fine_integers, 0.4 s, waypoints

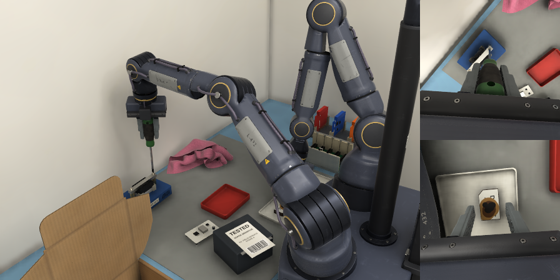R 265 -94 48, 4 31 -95, 99 -12 0, 50. L 658 37 223, 7 -4 -100, -84 -55 -3, 31. Base. Camera -202 952 939, 49 -70 -52, -83 -55 -5
26485,-9396,4773,-21835,-19338,-3481,5021,65762,3692,22344,27581,-14963,1185,3138,0,0,0

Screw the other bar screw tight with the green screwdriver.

26487,-9373,4775,-21835,-19336,-3475,5021,65775,3735,21806,27975,-14210,1220,7,-17,-19,2
